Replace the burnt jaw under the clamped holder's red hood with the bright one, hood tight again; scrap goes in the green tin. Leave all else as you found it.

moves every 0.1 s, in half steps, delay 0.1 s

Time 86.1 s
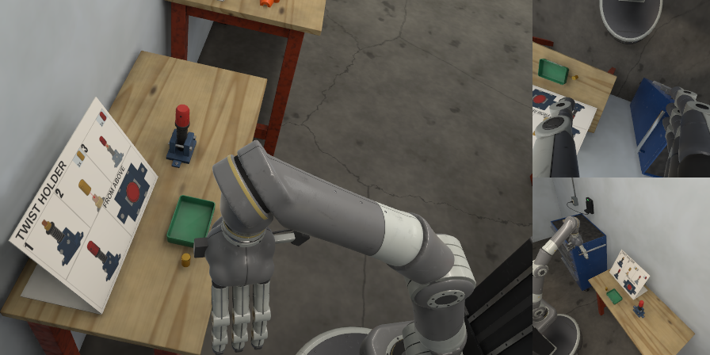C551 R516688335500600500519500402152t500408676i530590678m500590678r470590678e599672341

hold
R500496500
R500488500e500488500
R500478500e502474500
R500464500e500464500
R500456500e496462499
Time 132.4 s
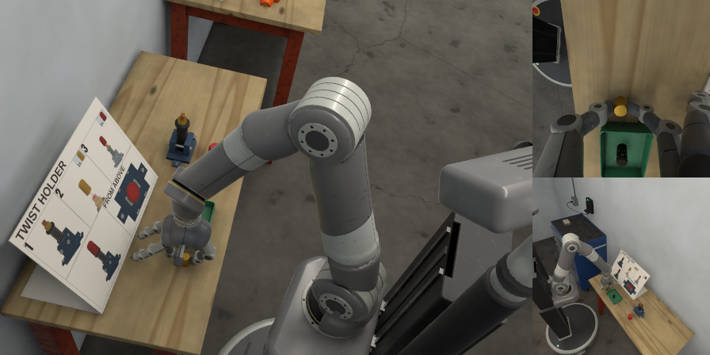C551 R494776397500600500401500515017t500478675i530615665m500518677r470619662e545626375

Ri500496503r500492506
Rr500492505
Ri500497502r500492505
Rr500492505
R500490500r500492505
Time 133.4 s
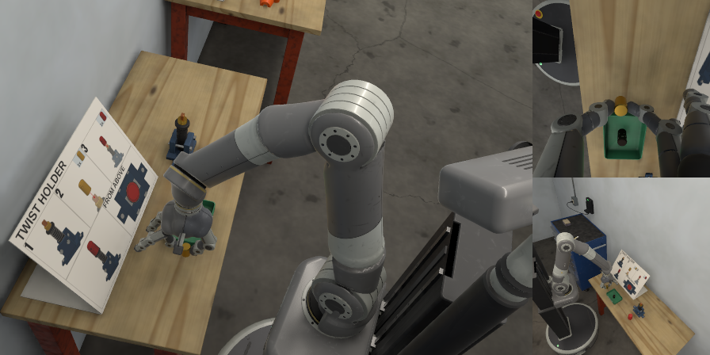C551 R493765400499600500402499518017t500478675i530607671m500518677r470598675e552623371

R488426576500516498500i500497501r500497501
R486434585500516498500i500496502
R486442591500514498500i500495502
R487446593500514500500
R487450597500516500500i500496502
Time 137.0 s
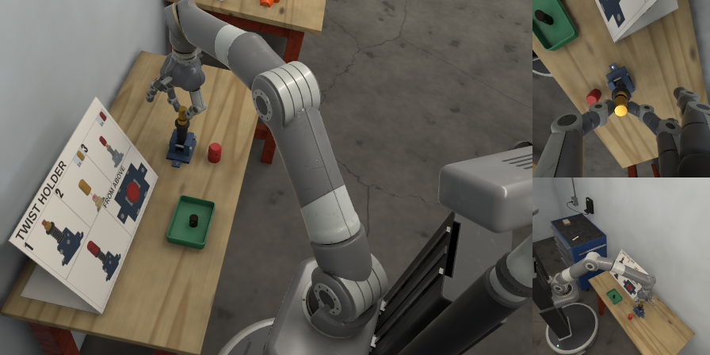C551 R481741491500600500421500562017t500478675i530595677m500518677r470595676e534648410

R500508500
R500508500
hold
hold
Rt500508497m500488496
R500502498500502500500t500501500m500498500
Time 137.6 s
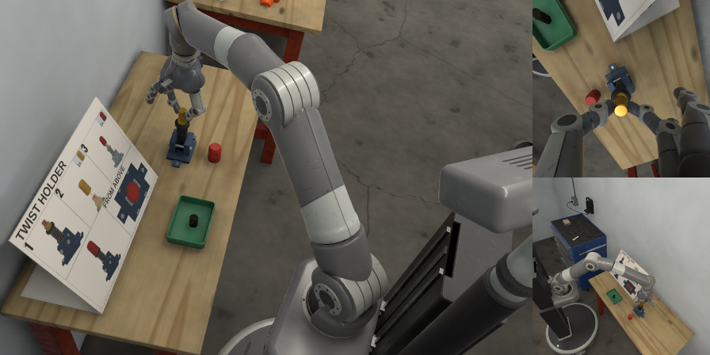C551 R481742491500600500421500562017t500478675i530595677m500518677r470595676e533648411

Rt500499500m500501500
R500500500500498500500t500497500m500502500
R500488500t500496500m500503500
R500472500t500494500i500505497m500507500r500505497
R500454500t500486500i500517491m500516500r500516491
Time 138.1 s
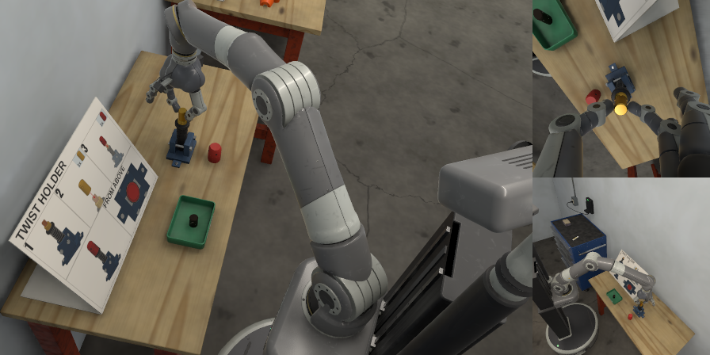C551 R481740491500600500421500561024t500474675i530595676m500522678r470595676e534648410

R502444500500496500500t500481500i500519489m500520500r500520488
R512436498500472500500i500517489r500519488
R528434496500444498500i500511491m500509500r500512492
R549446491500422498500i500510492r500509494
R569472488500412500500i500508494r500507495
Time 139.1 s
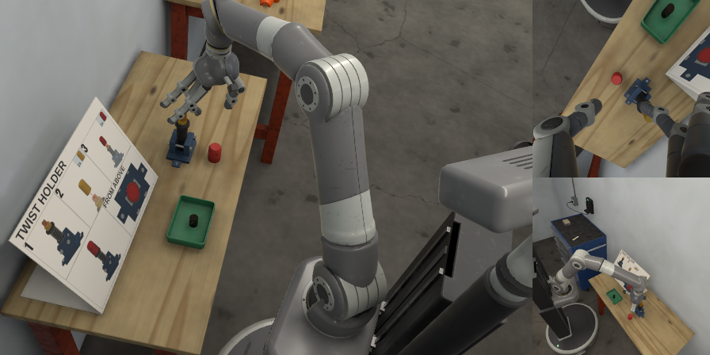C551 R502733487500600500414500449065t500455675i530623659m500543678r470623659e551636405

R518584498500412500500
R508578499500430500500
R504568499502452500500r500503497
R502558498502474500500
R500546498
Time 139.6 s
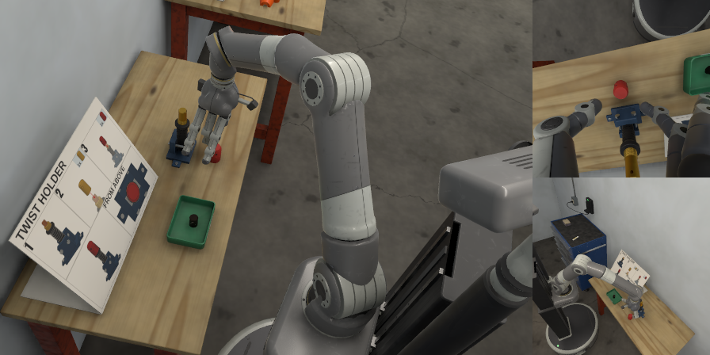C551 R505754486500600500463500407065t500455675i530623659m500543678r470623659e554640412

R500532500
R500520502
R500508500
hold
R500500500
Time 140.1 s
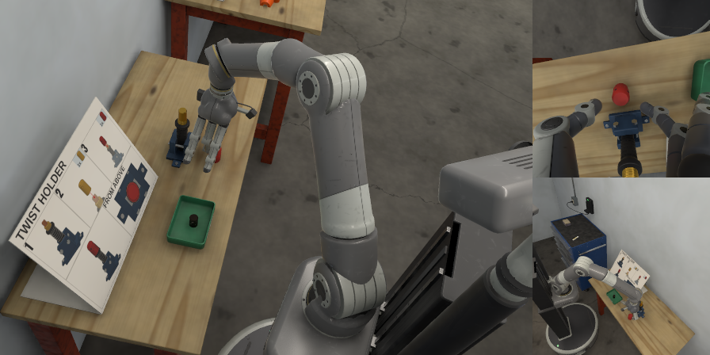C551 R505761486500600500464500407065t500455675i530623659m500543678r470622659e553642415

hold
R500504500t500504500m500496500r500502498
R500516500t500512500m500488500
R500532500
R500546500t500512500m500488500
R500550500t500511500m500488500
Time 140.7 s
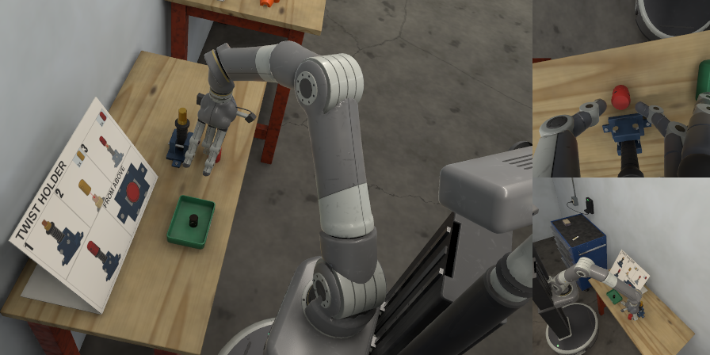C551 R505766486500600500464500407045t500464676i530623659m500533678r470621660e552644416

R502540500t500501500m500499500
R500524500t500505499i500500499m500492498r500502498
R500512500t500512496i500497502m500481493r500499501
Rt500520493i500494505m500470488r500495504
Rt500520493i500494505m500471488r500492506
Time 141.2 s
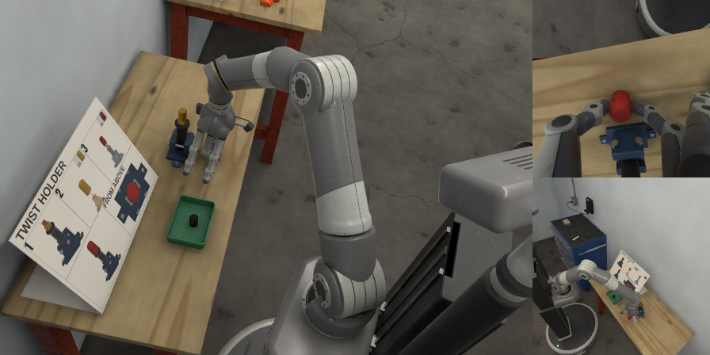C551 R505773486500600500464500407032t500471675i530618663m500525677r470620661e551647420

Rt500520493i500495504m500471488r500492506
Ri500495503r500492506
Ri500496503r500492505
R500498500i500497502r500495504
R500486500i500496503
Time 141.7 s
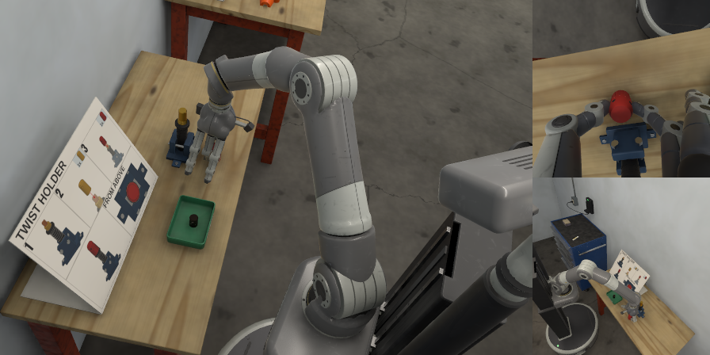C551 R505773486500600500464500407031t500471675i530610669m500525677r470607671e551647420

R500470500i500498501r500497502
R500446500500496500500r500498501
R496426501500490500500
R490406501500484500500i500497501r500499500
R484396502498482500500i500496502r500498501
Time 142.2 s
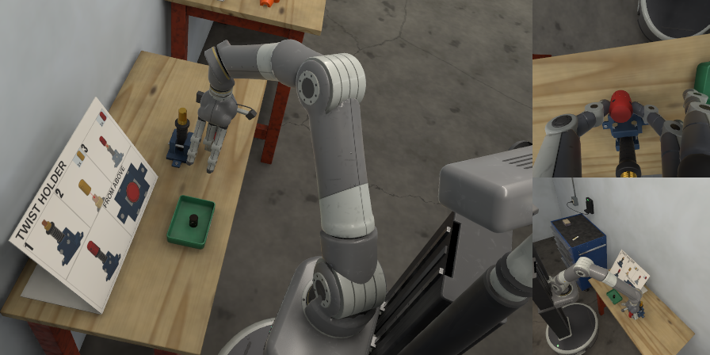C551 R505760486500600501469500405031t500471675i530607671m500525677r470604672e553643416

R476394503498482500500i500495503r500497502
R468396504500482498500i500494503r500496502
R458398506500480498500
R447404507500480500500r500499500
R433418511500482500500i500497501r500498500
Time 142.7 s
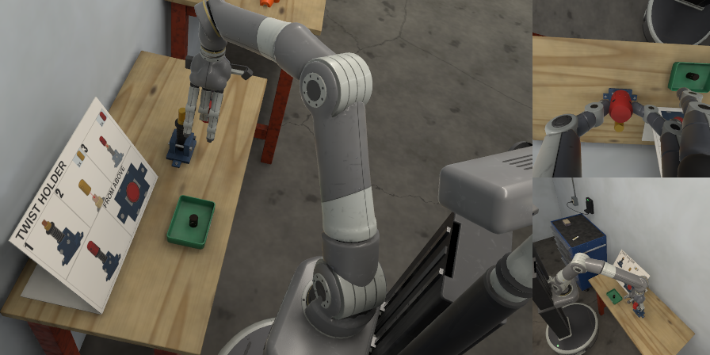C551 R496731488500600501487500401031t500471675i530598675m500525677r470600675e554638410

R425440510498482498500
R437486509498486498500i500497501r500496502
R457528508500492500500
R480540505
R494532501
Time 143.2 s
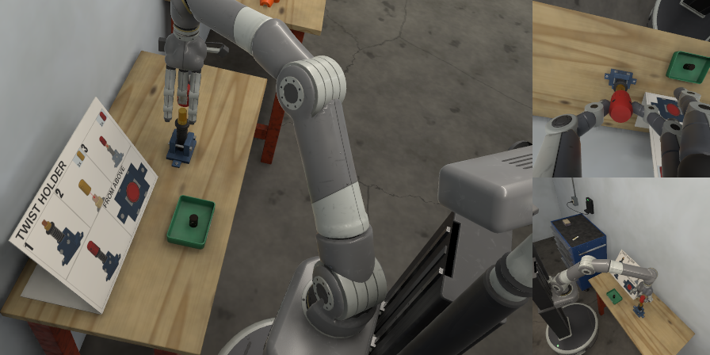C551 R481725490500600500499500400031t500471675i530595676m500525677r470596676e545645415

R498520500
R500512500
R500506500
hold
hold
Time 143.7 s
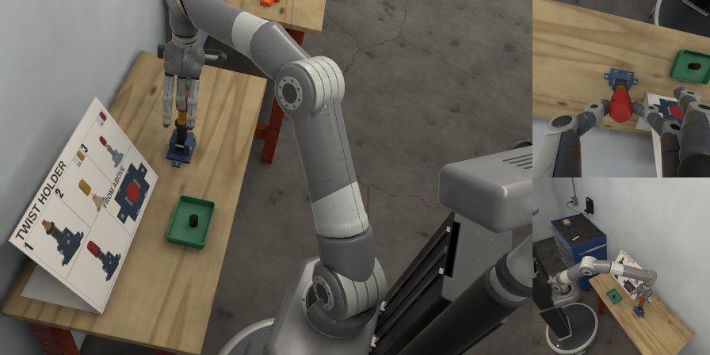C551 R481729490500600500499500400031t500471675i530595676m500525677r470595676e544646416

R500504500
R500510500
R500518500
R500526500
R500532498
R500534498
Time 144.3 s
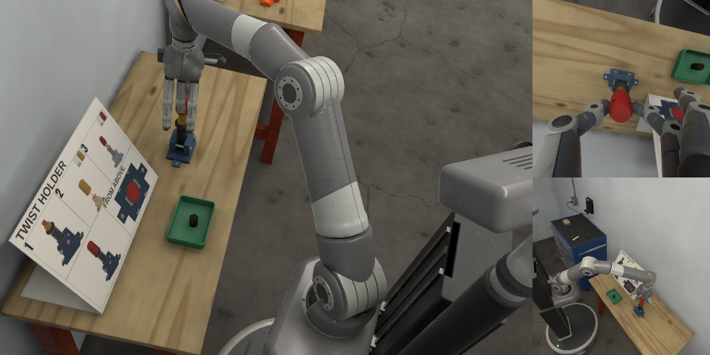C551 R481733490500600500499500400031t500471675i530595676m500525677r470595676e544647416

R500530500
R500526500
R500518500
R500512500
R502508500
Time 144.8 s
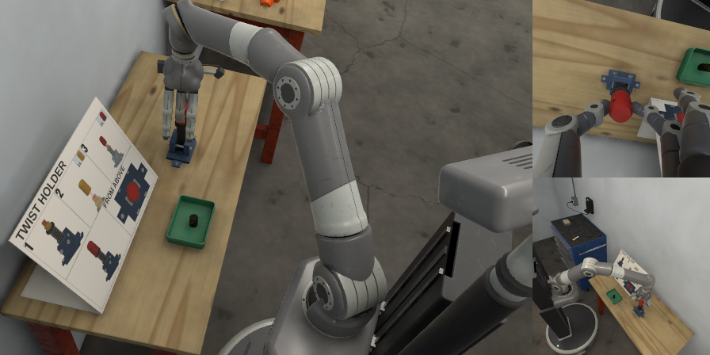C551 R481740490500600500499500400031t500471675i530595676m500525677r470595676e544648418

hold
R500504500
hold
hold
R500504500500542500500
R500504500500586500500
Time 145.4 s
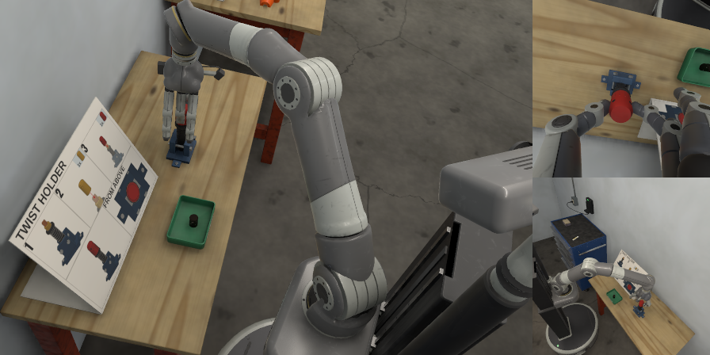C551 R481741490500600500495500400031t500471675i530595676m500525677r470595676e544649418

R500504498500600500500
R500504498500602500500
R500504498500602500500
R500504498500602500500
R500504500498604500500
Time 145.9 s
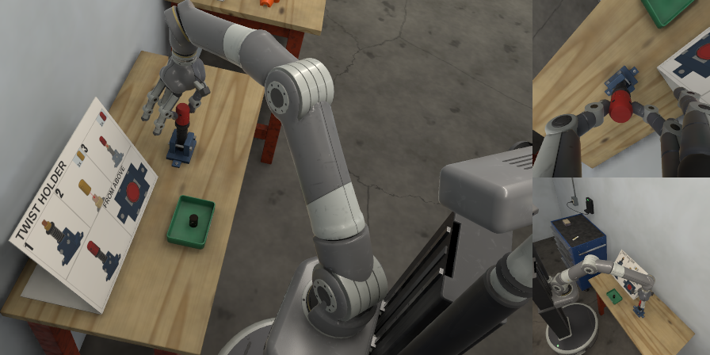C551 R481741490500600501415500447031t500471675i530595676m500525677r470595676e540648414

R500504500498606500500
R500504498500606500500
R500504498500606500500
R500504498500606500500
R500502498498606500500
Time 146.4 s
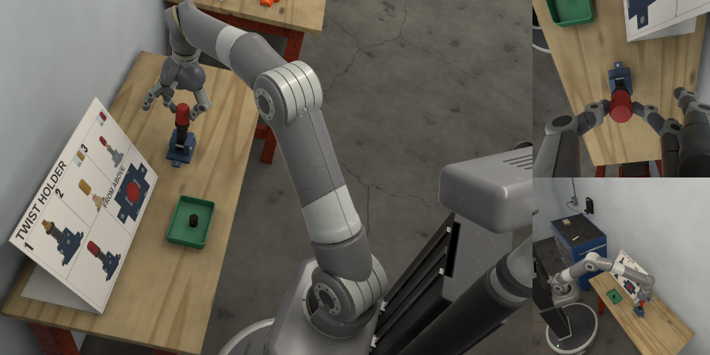C551 R481741491500600500410499543030t500472675i530595676m500525677r470595676e534648411

R500502498498606500500
R500504498500608500500
R500504498500606500500
R500502498500606500500
R500502500500606500500
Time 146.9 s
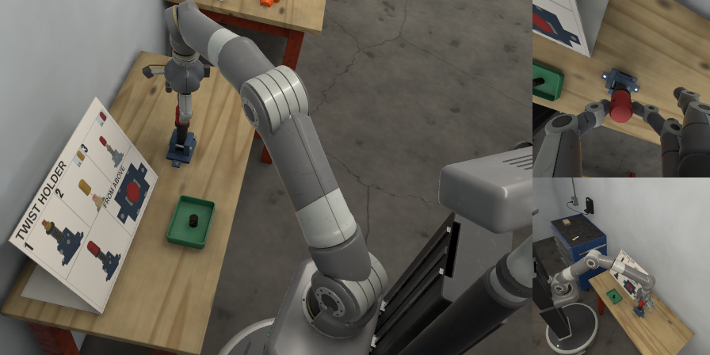C551 R481741491500600500490500599030t500472675i530595676m500525677r470595676e529649407

R500504500500606500500
R500502500498606500500
R500502498498608500500
R500504498500606500500
R500502498500606500500
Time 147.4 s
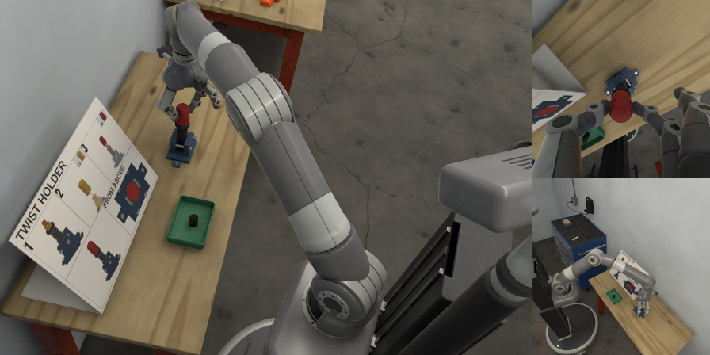C551 R481742491500600500580500560030t500472675i530595676m500525677r470595676e522651403

R500502500500606500500
R500502500500606500500
R500502500500606500500
R500502500500604500500
R500502500500604500500
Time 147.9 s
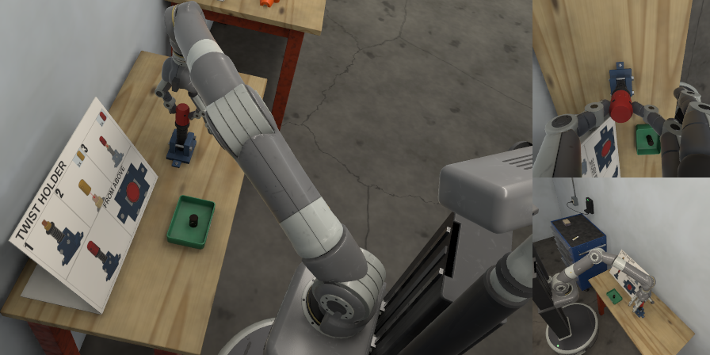C551 R481742490500600500593500463030t500472675i530595676m500525677r470595676e514655399

R500502500500604500500
R500502500500606500500
R500502500500606500500
R500502500500604500500
R500502500500604500500
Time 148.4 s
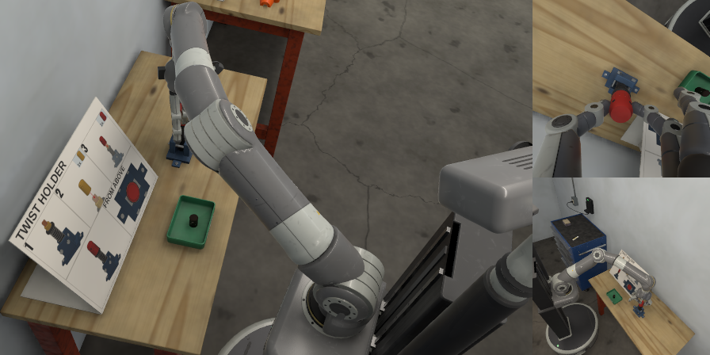C551 R481742490500600500518500402030t500471675i530595676m500525677r470595676e506662395

R500502498500572500500
R500502500500530500500
hold
hold
Rt500513496m500481494r500499500
R500502498500500500500t500503499m500495499r500499500e494508499
